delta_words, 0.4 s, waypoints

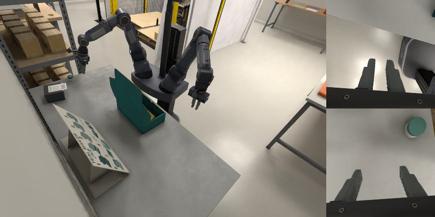R -539 757 1146, -20 97 -13, -56 0 83, 62. L 266 704 770, 0 100 0, -79 0 61, 18. Base. Camera 885, 7 69 72, 99 -10 0

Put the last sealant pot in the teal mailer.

R left 114 down 46 away 34 tipaway 1 tipright 1 L right 0 B500500500
